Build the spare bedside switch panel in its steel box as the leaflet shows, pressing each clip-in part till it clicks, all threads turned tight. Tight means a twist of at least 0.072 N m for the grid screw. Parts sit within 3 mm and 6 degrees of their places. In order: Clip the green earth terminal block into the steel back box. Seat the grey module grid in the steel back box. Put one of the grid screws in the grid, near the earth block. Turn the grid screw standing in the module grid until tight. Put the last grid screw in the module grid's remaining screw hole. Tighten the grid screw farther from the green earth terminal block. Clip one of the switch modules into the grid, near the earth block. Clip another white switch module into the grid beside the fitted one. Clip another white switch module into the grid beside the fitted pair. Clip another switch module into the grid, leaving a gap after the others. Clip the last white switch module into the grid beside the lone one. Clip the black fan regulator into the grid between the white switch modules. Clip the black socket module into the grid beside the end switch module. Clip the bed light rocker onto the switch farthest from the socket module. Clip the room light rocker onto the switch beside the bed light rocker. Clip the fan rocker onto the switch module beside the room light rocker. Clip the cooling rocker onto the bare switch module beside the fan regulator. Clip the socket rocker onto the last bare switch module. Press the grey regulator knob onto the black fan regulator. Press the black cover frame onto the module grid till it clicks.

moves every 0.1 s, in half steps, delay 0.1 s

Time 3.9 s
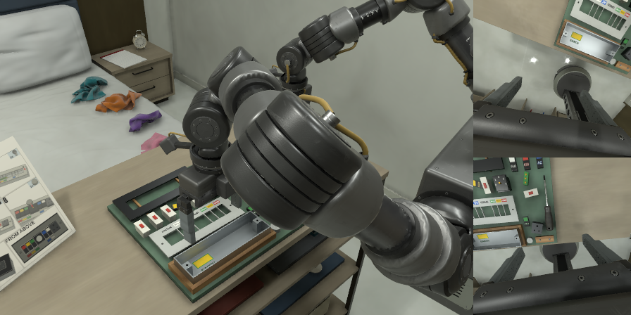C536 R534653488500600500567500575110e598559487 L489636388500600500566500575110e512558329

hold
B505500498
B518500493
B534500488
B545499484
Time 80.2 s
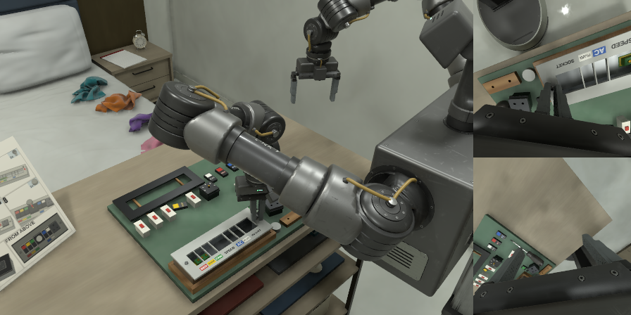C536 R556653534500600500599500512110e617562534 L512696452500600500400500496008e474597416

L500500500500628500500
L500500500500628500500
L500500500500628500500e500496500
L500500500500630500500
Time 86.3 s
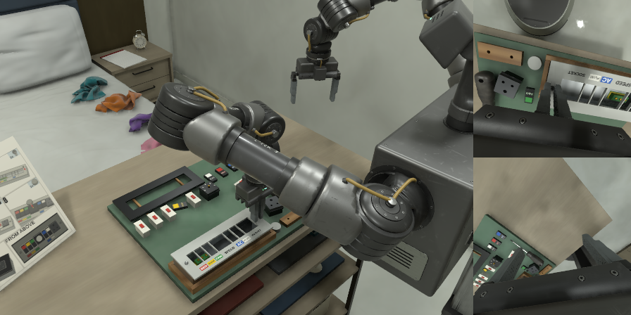C536 R556653534500600500599500512110e617562534 L512696452500600500424500434008e474597415

L501500498498628501500
L501500498498628501500
L499500498500628500500
L499500498500628500500e499496498
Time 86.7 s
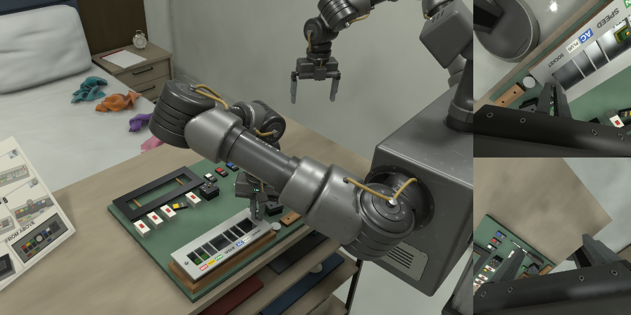C536 R556653534500600500599500512110e617562534 L512696452500600500404500529008e474596416

L499500498500628500500
L499500498500628500500
L498500499500630500500e502494499
L498500499500630500500
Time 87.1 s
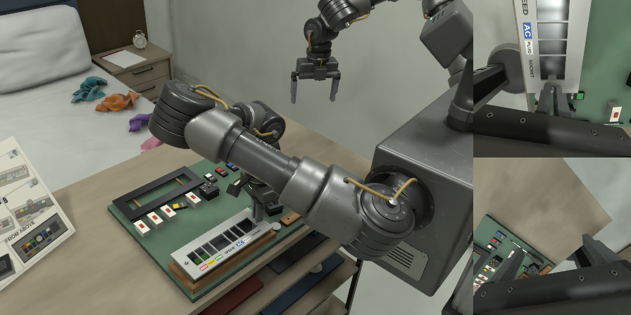C536 R556653534500600500599500512110e617562534 L513696452500600500452500588008e474596416

L498500499501628502500
L498498499501626502500
L498500501501620502500e505494505
L498500501500580500500
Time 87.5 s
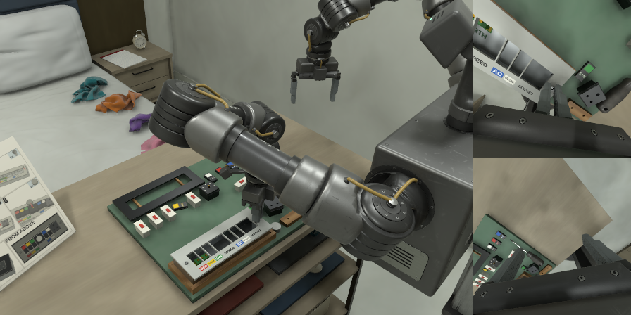C536 R556653534500600500599500512110e617562534 L512696452500600500549499587008e474596415

hold
hold
hold
L500498500501496502510
L500498500501484502509
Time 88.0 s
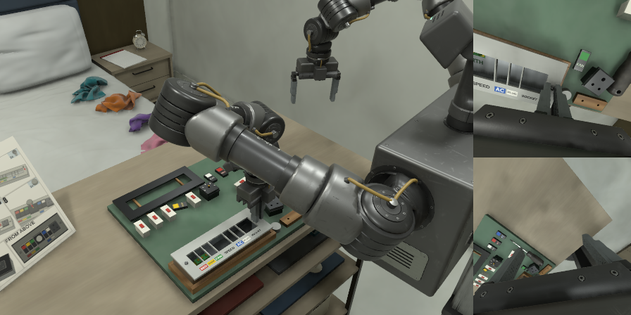C536 R556653534500600500599500512110e617562534 L512696452501600500569499573008e474595416

L500498500500444500500
L500500500500402500500
L500500500500376500500e501504502
L500500500500372500500
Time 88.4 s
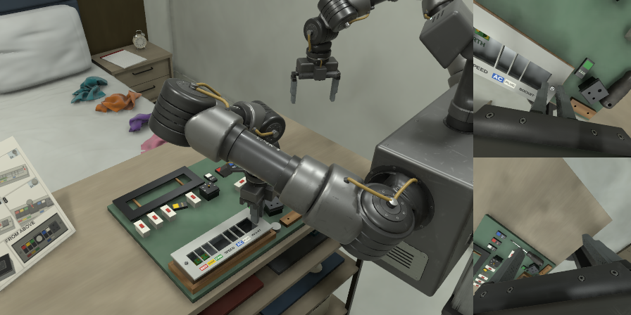C536 R556653534500600500599500512110e617562534 L512696452500600500549500587017e474596416

L500498500500370500500e500498500
L502498499500372500500
L502500499500372500500
L502500499500372500500e498504499
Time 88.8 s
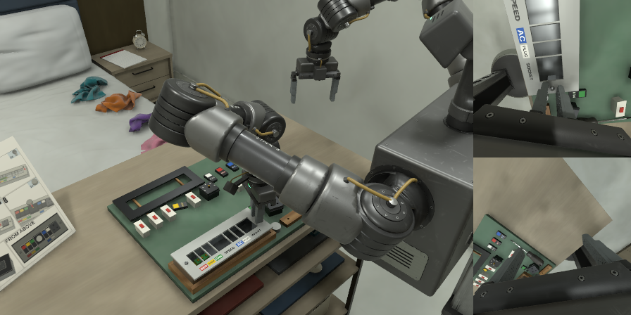C536 R556653534500600500599500512110e617562534 L512696452500600500462500593017e474596416

L500500500500372500500
L500500500500372500500e499498498
L500500500500372500500
L500500500500370500500
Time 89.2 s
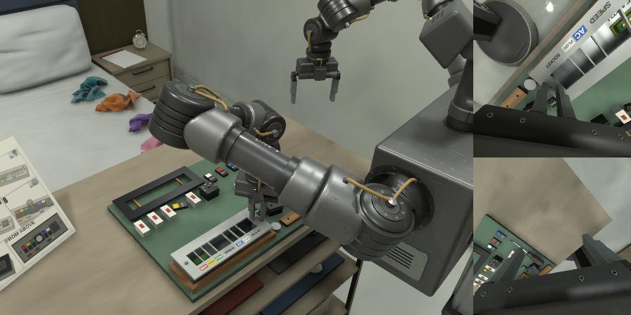C536 R556653534500600500599500512110e617562534 L512696452500600500402500518017e474597416

L500500500500372500500e498502499
L500500500500372500500
L500500500500370500500
L500500500500370500500e500502500
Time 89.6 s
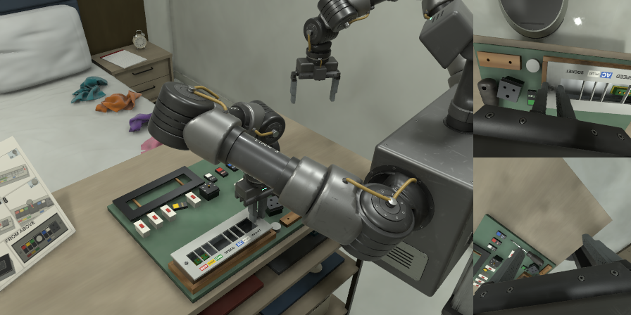C536 R556653534500600500599500512110e617562534 L512696452500600500418500443017e474597415

L500500500500370500500
L500498500500372500500
L502500499500372500500e501504502
L499500498500372500500
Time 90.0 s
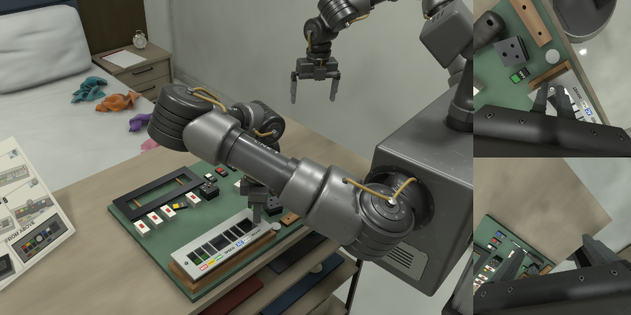C536 R556653534500600500599500512110e617562534 L512696452500600500504500400017e473598415

L499500498500372500500
L500500500500372500500e500500500
L500500500500372500500
L500500500500380500500
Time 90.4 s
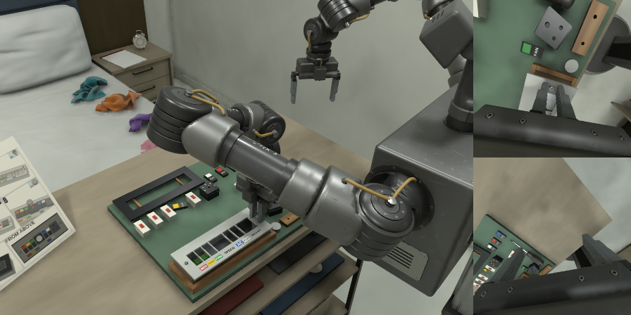C536 R556653534500600500599500512110e617562534 L512696452500600500581500441017e473598415

L500500500500420500500
hold
hold
hold
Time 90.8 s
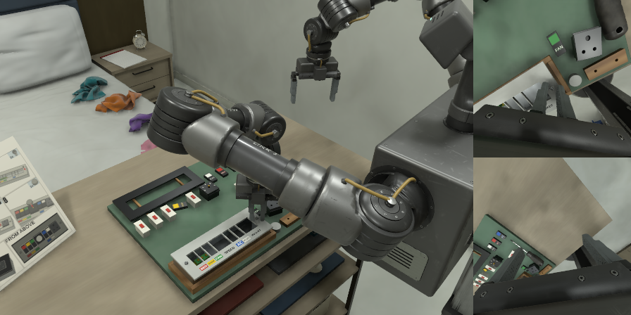C536 R556653534500600500599500512110e617562534 L512696452500600500600500494017e473599415

L502500499499504498483
L500500500499516498500
L500500500500556500500e502492501
L500500500500598500500
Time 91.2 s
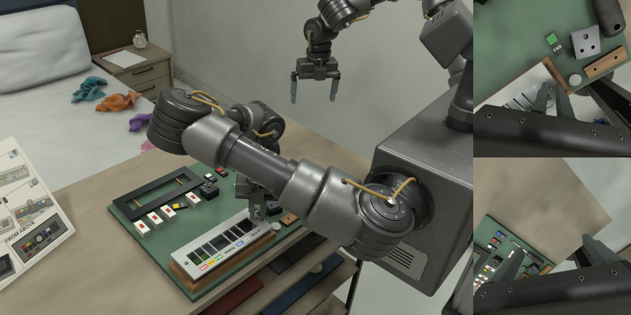C536 R556653534500600500599500512110e617562534 L512696452500600500600500491016e473599415

L502500499501622502500
L502500499501628502500e503496503
L502500499500630500500
L502500499500630500500
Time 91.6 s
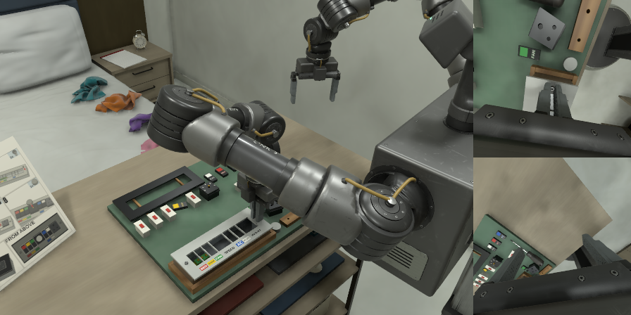C536 R556653534500600500599500512110e617562534 L512696452500600500557500418007e473598415

L502500499500628500500e502496501
L502500499500628500500
L502500499500630500500
L502500499500628500500e502496501
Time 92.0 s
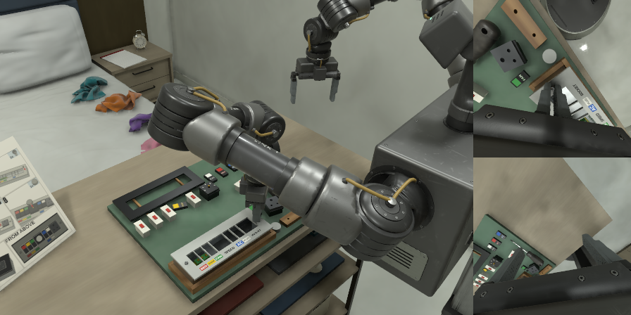C536 R556653534500600500599500512110e617562534 L512696452500600500470500405007e473597415

L502500499500626500500
L502500499500628500500
L502500499500630500500e500498500
L502500499500630500500
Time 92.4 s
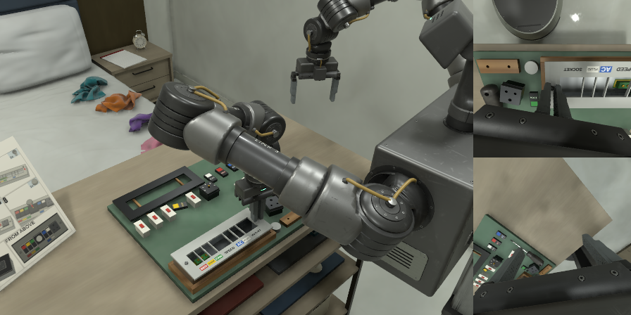C536 R556653534500600500599500512110e617562534 L512696452500600500407500463007e474597416

L502500499500630500500
L502500499500628500500e502498501
L502500499500628500500
L502500499500628500500
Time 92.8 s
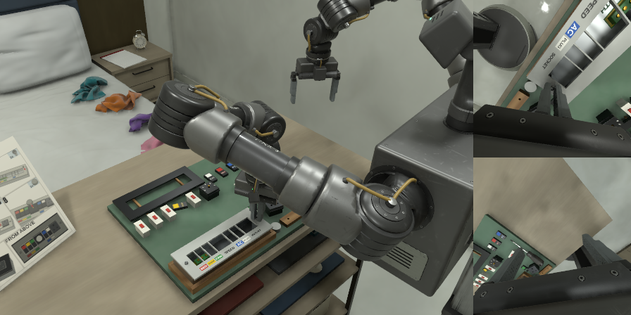C536 R556653534500600500599500512110e617562534 L512696452500600500413500549007e474596416

L502500499500630500500e502496499
L502500499500628500500
L502500499498628501500
L502500499498628501500e501494502
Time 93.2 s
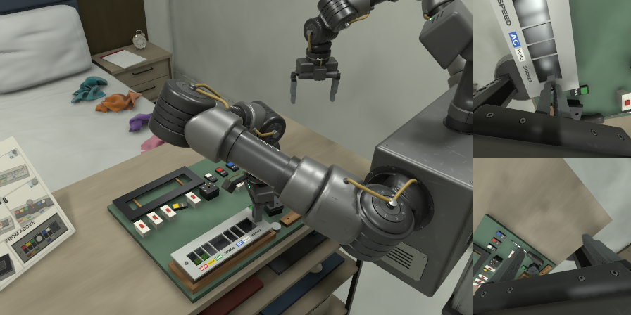C536 R556653534500600500599500512110e617562534 L512696452500600501484499599007e474596416

L502500499500630500500
L502500499500620500500
L502500499500578500500
L500500500499534498500
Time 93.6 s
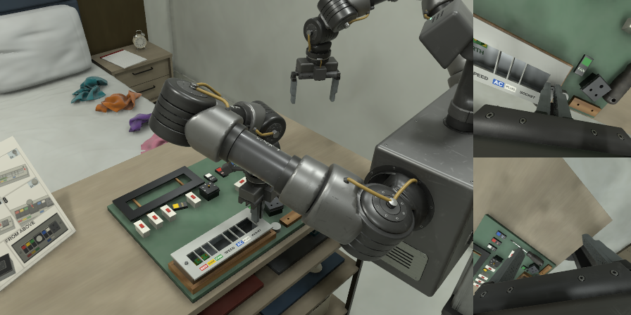C536 R556653534500600500599500512110e617562534 L512696452500600501564500577007e474595416

hold
hold
hold
L500500500500496500510
L500498500500484500509
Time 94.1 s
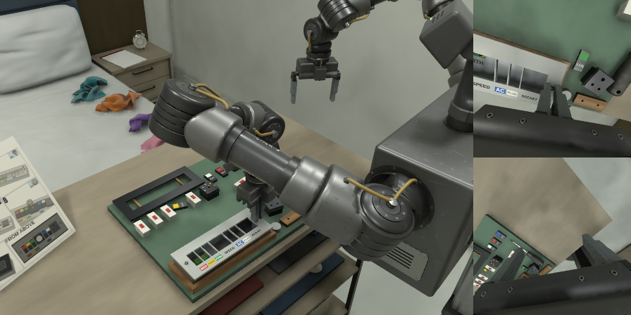C536 R556653534500600500599500512110e617562534 L512696452500600500569500573007e474596416

L500498500500444500500e505494503
L499500498500402500500
L500500500500380500500
L500500500500374500500
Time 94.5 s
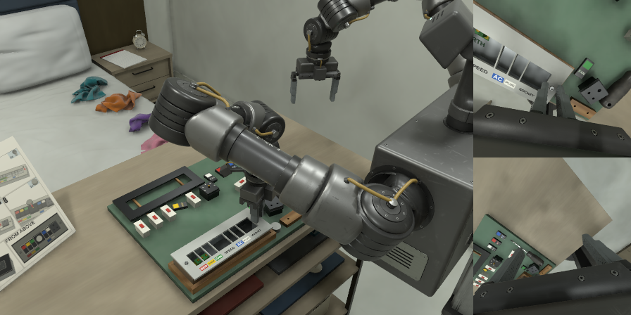C536 R556653534500600500599500512110e617562534 L512696452500600500539500592016e474595416

L500500500500372500500e501500502
L500500500500372500500
L500500500500374500500
L502500499500374500500e500502500
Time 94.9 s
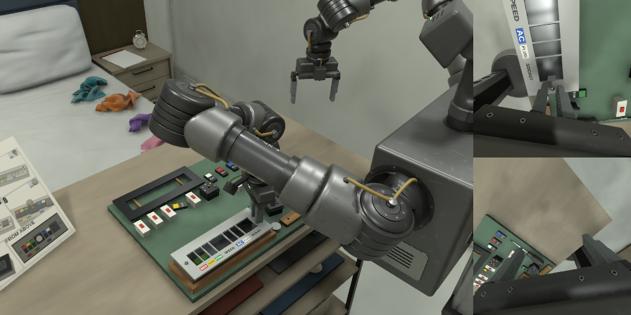C536 R556653534500600500599500512110e617562534 L512696452500600500463500593016e474596416

L499500498500372500500
L500500500500372500500
L500498500500374500500e500502500
L500500500500374500500
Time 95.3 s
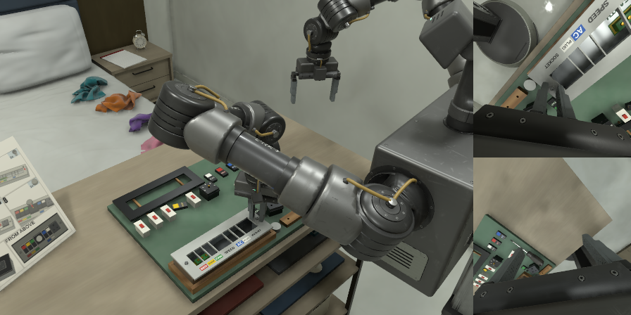C536 R556653534500600500599500512110e617562534 L512696452500600500402500520016e474597415

L500500500500374500500
L502500499500372500500e501500502
L500500500500372500500
L500500500500374500500
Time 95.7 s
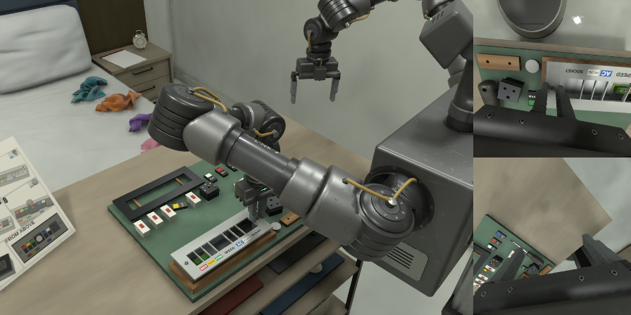C536 R556653534500600500599500512110e617562534 L512696452500600500423500437016e474597415

L500500500500374500500e498502499
L500500500500372500500
L500500500500372500500
L502500499500372500500e500502500
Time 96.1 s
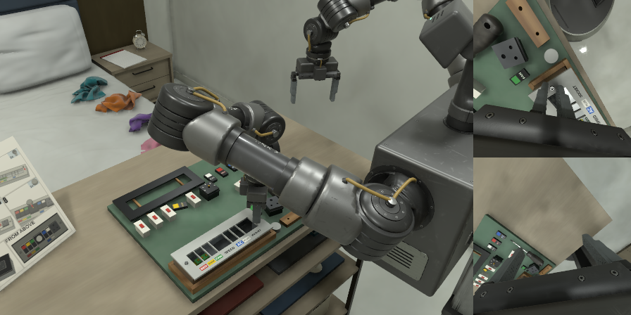C536 R556653534500600500599500512110e617562534 L512696452500600500500500400016e473598415

L500498500500372500500
L500498500500374500500
L500500500500374500500e498502501
L499500498500372500500
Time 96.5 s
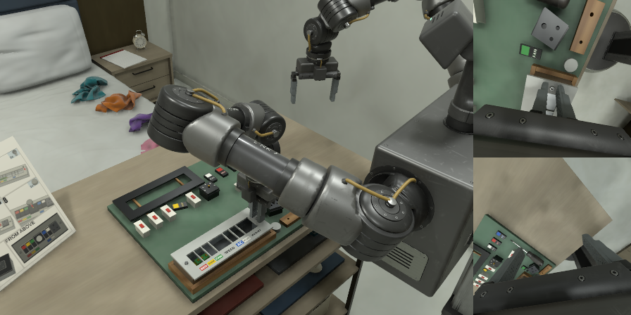C536 R556653534500600500599500512110e617562534 L512696452500600500577500437016e473598415

L500500500500372500500
L500500500500382500500e500502500
L500500500500422500500
hold
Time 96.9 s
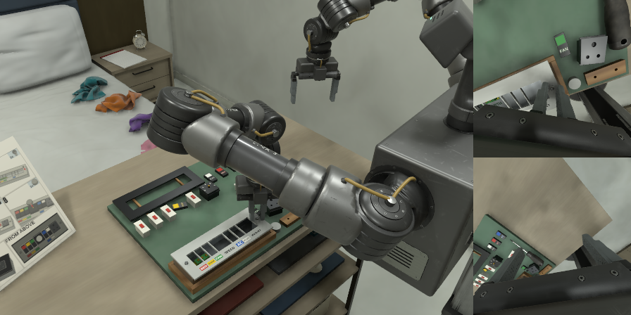C536 R556653534500600500599500512110e617562534 L512696452500600500598500519016e473599415

L502500499
hold
hold
L500500500500504500484
L500500500500514500500
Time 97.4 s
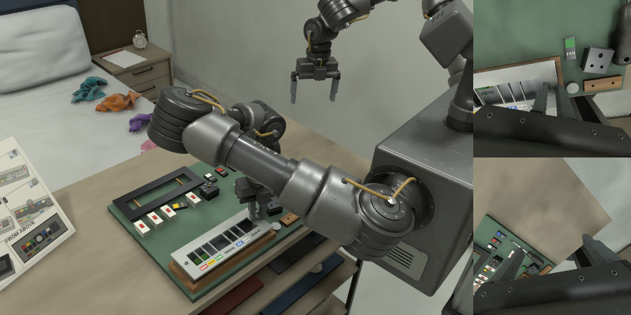C536 R556653534500600500599500512110e617562534 L512696452500600500595500532016e473599415

L500500500500554500500
L500500500500598500500e499494498
L500500500500622500500
L500500500500628500500
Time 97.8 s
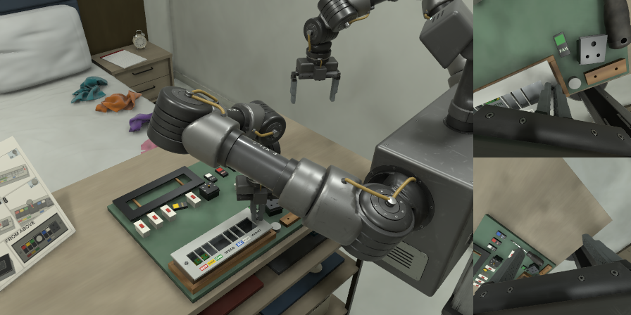C536 R556653534500600500599500512110e617562534 L512696452500600500600500508007e473599415

L500500500500628500500e502496499
L500500500500622500500
L500500500500594500500
L502500499500564500500
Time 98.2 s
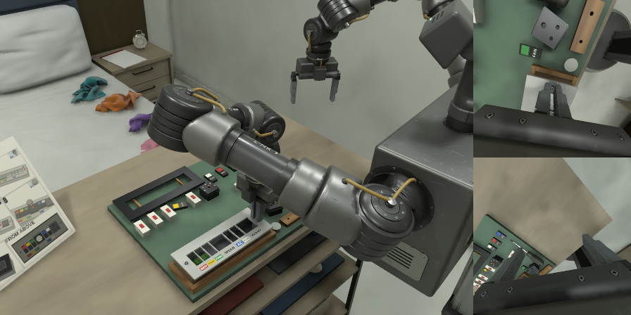C536 R556653534500600500599500512110e617562534 L512696452500600500570500428007e473598415

L502500499500546500500
L502500499500542500500
L502500499500542500500
L502500499500548500500e502494501
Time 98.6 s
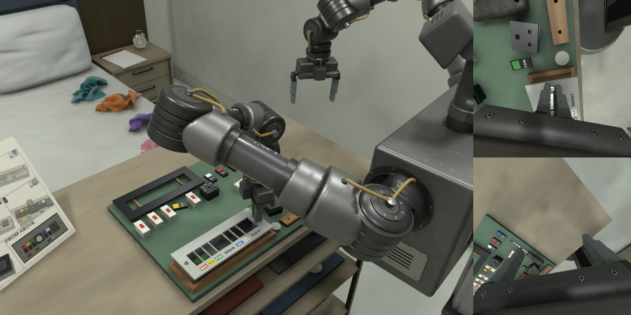C536 R556653534500600500599500512110e617562534 L512696452500600500527500404007e473598415

L502500499500574500500
L502500499500604500500
L502500499500622500500e500496500
L502500499500628500500
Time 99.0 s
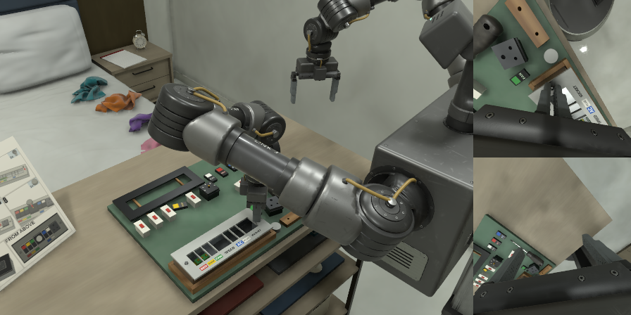C536 R556653534500600500599500512110e617562534 L512696452500600500477500403007e473598415

L502500499500628500500
L502500499500626500500e502498501
L502500499500628500500
L499500498500628500500
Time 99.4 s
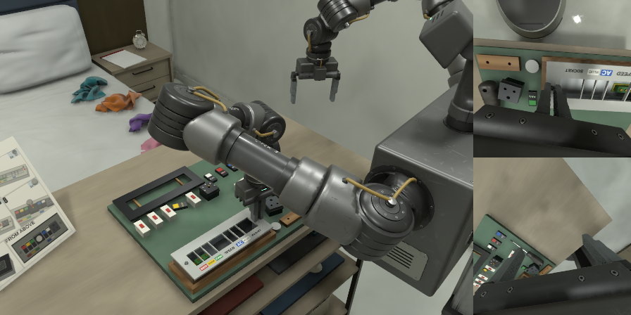C536 R556653534500600500599500512110e617562534 L512696452500600500410500456007e474597416

L499500498498626501500e500496500
L499500498498626501500
L499500498500626500500
L499500498500628500500e502494499
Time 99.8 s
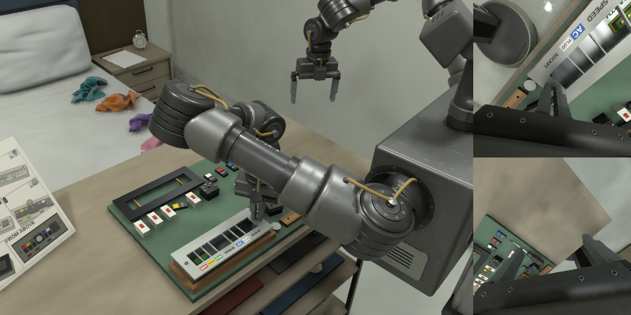C536 R556653534500600500599500512110e617562534 L512696452500600500405500532007e474596416

L499500498500626500500
L500500500498628501500
L500500500498628501500e503496503
L500500500500622500500
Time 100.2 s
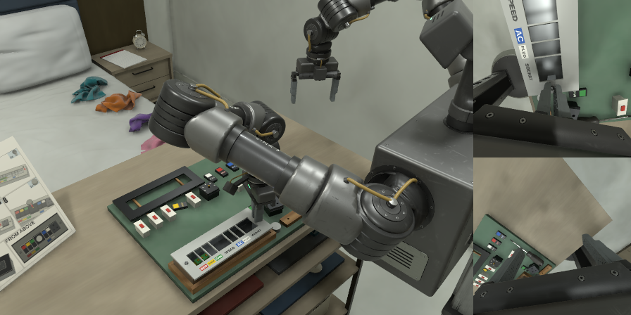C536 R556653534500600500599500512110e617562534 L512696452500600500475500597007e474596416

L500500500500490500500
hold
hold
hold
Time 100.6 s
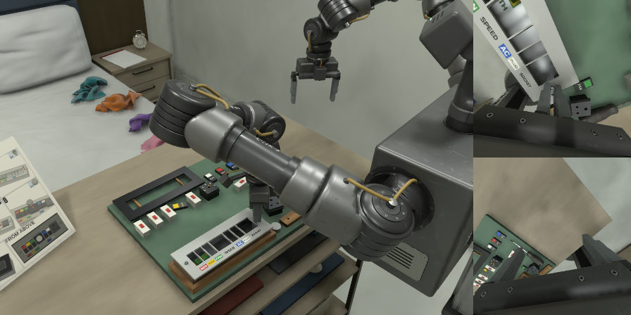C536 R556653534500600500599500512110e617562534 L512696452500600500498500600007e474596416

hold
L500500500500500500540
L500500500500500500540
L500500500500500500540
L500500500500500500540
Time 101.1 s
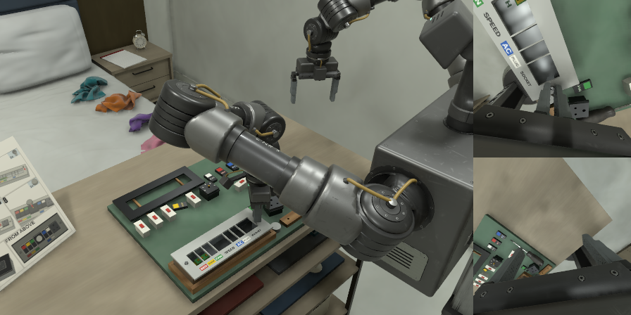C536 R556653534500600500599500512110e617562534 L512696452500600500492500600016e474596416

L502500499500500500528
hold
hold
hold
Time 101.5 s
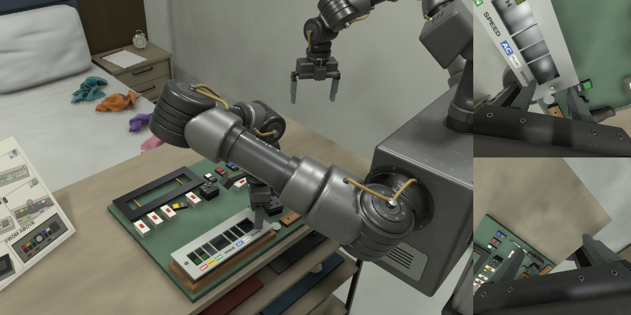C536 R556653534500600500599500512110e617562534 L512696452500600500492500600058e474596416

L498498501
L493488504500498500500
L486476508502494499500
L463476522502484499500
L438486537500474500500
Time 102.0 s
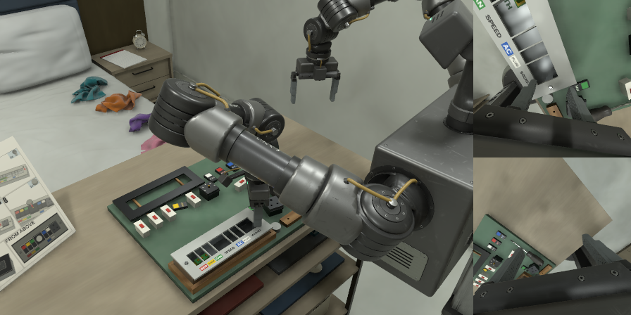C536 R556653534500600500599500512110e617562534 L512695453500600500491500600058e474595415

L413500552500464500500e494506491
L403508561500458500500
L397514565500456500500
L397516563500456500500
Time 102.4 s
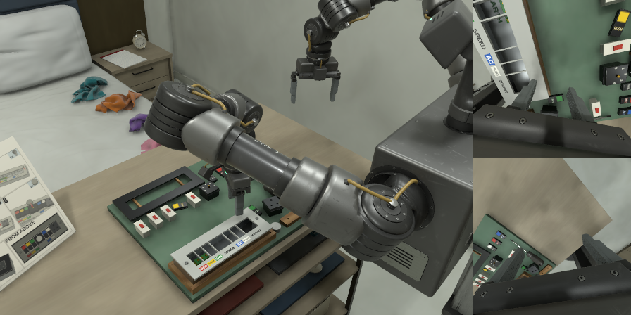C536 R556653534500600500599500512110e617562534 L496693462500600500468500595058e473595412

L402518559501460502500
L410518557501462502500
L427516546501470502500
L447510535502476501500
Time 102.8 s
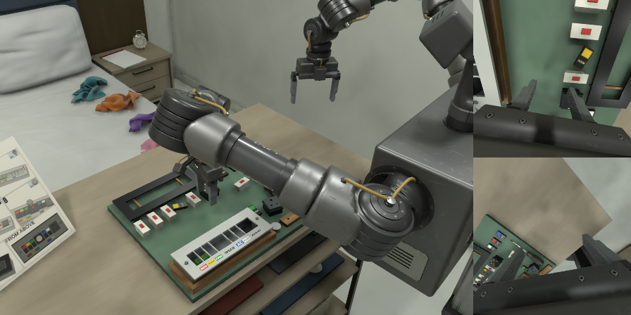C536 R556653534500600500599500512110e617562534 L476697474501600500443501582058e474602418

L472506518
L488502507501496502500
L498500501
hold
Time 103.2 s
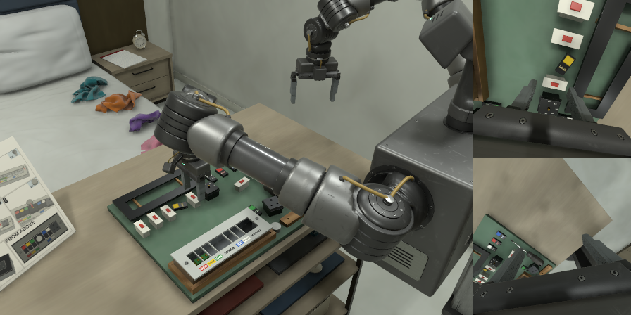C536 R556653534500600500599500512110e617562534 L468698479501600500434500575058e475604422

hold
L497520505
L493536506
L495532505
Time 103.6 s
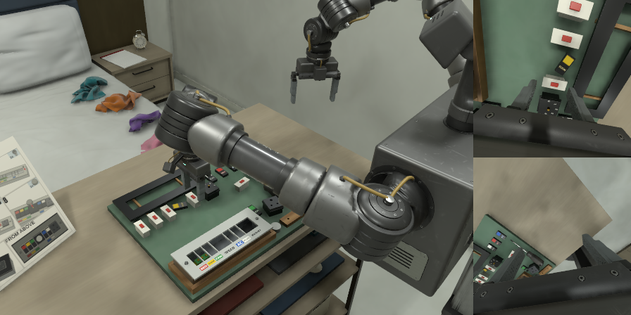C536 R556653534500600500599500512110e617562534 L468699479500600500434500575058e475605423

hold
hold
hold
hold
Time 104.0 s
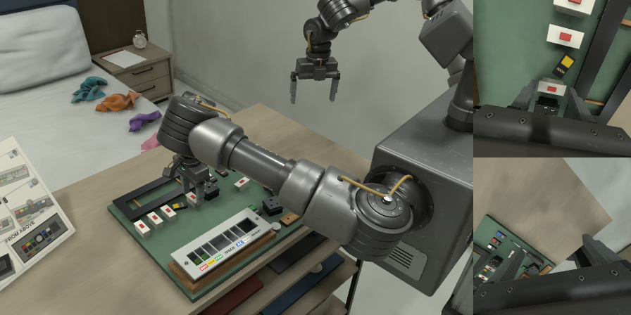C536 R556653534500600500599500512110e617562534 L467703480500600500434500576058e475608424

L500500500500498500460
L500500500500498500460
L500500500500500500460
L499500498500500500490
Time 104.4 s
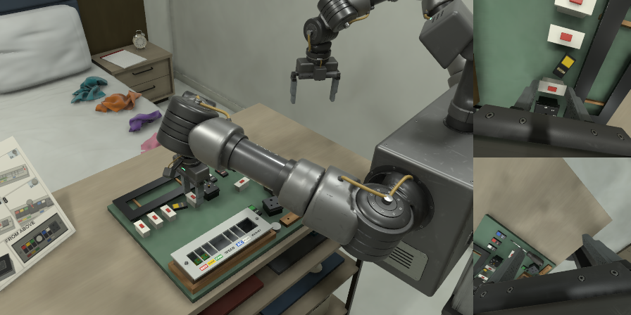C536 R556653534500600500599500512110e617562534 L467703480500600500434500575049e475608424

L499488498500500500490
L500470500500500500490
L501458489
L505462465
